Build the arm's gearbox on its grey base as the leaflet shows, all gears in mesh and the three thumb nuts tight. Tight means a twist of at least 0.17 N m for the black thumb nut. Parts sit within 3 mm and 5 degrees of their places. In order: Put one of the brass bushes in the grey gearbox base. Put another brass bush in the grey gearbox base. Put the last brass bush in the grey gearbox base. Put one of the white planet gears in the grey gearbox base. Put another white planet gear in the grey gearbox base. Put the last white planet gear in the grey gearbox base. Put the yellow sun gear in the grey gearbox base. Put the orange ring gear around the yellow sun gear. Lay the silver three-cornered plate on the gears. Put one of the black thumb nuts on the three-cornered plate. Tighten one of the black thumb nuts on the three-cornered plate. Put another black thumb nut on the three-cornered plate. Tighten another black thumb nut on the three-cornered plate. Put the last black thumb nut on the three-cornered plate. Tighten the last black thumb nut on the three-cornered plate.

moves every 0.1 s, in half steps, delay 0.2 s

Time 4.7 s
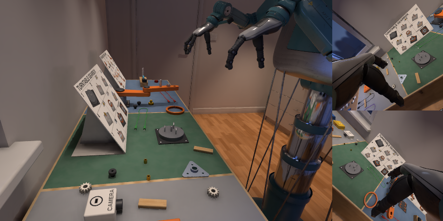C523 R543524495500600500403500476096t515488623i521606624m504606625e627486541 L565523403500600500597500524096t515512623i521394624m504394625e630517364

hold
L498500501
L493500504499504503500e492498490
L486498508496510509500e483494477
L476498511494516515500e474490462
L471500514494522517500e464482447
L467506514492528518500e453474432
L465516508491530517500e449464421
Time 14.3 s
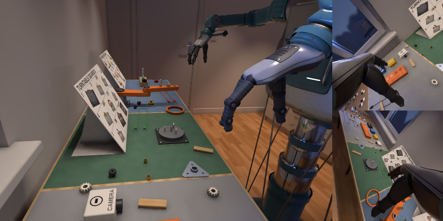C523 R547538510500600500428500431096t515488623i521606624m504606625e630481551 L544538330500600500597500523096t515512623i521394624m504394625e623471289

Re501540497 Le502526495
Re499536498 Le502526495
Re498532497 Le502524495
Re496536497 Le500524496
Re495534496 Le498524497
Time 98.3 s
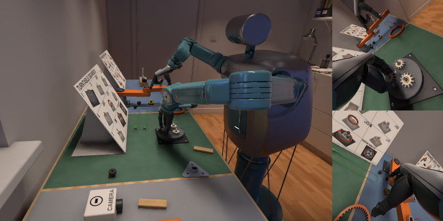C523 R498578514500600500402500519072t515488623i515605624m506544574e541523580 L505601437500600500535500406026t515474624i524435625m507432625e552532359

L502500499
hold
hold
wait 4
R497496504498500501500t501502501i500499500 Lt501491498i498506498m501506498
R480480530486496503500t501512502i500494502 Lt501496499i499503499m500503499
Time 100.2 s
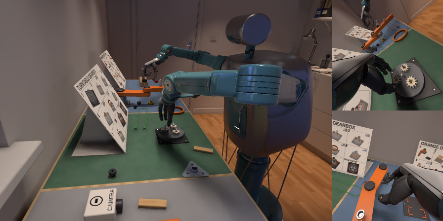C523 R479575549499584446400501503021t515522624i515574626m506544574e571545600 L507587433500600500539500408041t515481624i524425625m506425625e558527354

R510598501468492500500t500502500i500497500 L526476390499478498500
R508564498479496500500t500503500i500495499 L526480390499476498500
R503524498t500501500i500497500 L526480390499476498500e592518451
R502502499t501500500 L528480390499478498500e590520461
Rt500504499i500496499m500500499 L526480399499482498500e580518471
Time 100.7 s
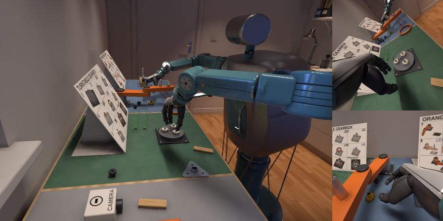C523 R480594551501571429400500498017t515524624i515569625m506544574e573547600 L513581407500600500555500416042t515481624i524425625m506425625e577528341

Rt500501500i500499500m500500501 L516490434499490498500
Rt500501500i500498500m500500501
Rt500504499i500495499m500500499
Rt500500501i500501500m500500499
Rm500500501
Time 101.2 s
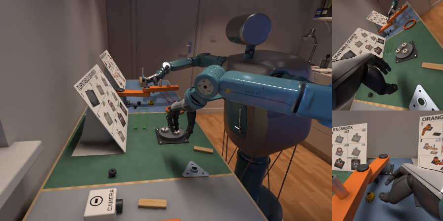C523 R480594551501571429400500498014t515526624i516566625m506544574e573547600 L517578390500600500563500423042t515481624i524425625m506425625e593532335

Rt500498501m500500501
hold
R497500499
hold
hold
L500498500
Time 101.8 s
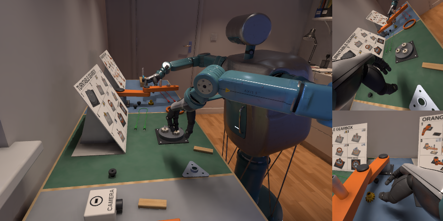C523 R480594551501571429400500498015t515525625i516568625m506544574e573547600 L517578390500600500563500423042t515481624i524425625m506425625e592532335

hold
hold
R483504486484498500500
R471508473470498500500
R488522458475500500500
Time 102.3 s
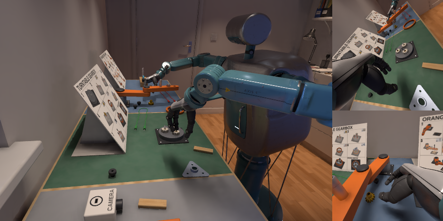C523 R480594551501571429400500498015t515525625i516568625m506544574e572547600 L517578390500600500563500422042t515481624i524425625m506425625e592532335

R520534450484500500500
R536534450
R533532461
R520528478
R508524493
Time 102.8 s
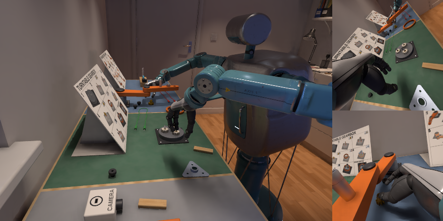C523 R481599540503557418400500497015t515525625i516568625m506544574e568547599 L517578390500600500563500422042t515481624i524425625m506425625e592532335

R502514499
hold
hold
hold
hold
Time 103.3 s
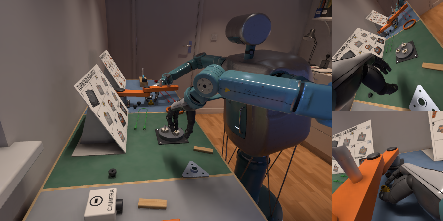C523 R483604537503557418400500497015t515525625i516568625m506544574e568548599 L517578390500600500563500422042t515481624i524425625m506425625e592532335

Rt500506500i500496500
hold
Rt500506500i500495500
Rt500505500i500495500
Rt500505500i500495500
Rt499505500i500495500
